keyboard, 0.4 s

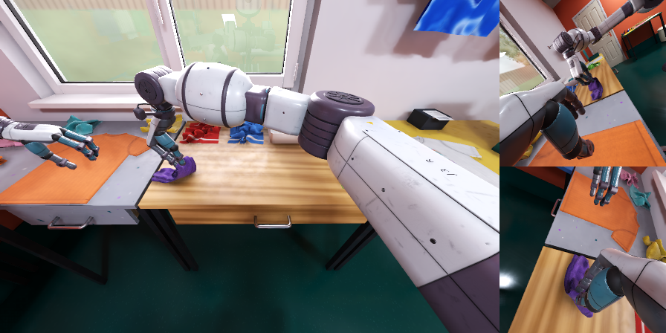R -258 386 456, 41 90 -14, -85 43 29, 0, tips 21 44 154, 30 64 155, 6 62 154. L -585 368 443, 32 94 9, -91 34 -26, 60, tips 21 -18 153, 29 -98 155, 5 -98 155. Base. Head 0 42. Camera 1220, 0 67 74, 100 0 0

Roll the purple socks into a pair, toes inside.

R> a10 f1 w1 k1 q5 l3
